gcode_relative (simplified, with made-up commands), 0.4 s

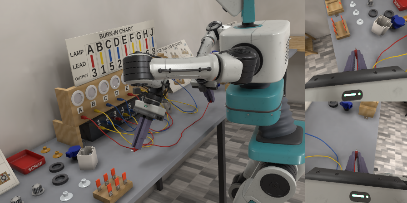R 308 -281 832, -4 -56 -83, -100 8 0, 11. L 420 306 856, 20 52 -83, 94 -34 1, 11. Base. Camera -138 1121 1393, 47 -81 -35, -88 -46 -11

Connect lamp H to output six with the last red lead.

T1 G91 G1 X34.8 Y0.3 Z34.7 A0.6 B-1.5 C13.3 S0.0
T2 G91 G1 X21.5 Y-66.8 Z60.8 A-1.4 B-1.4 C-14.6 S0.0
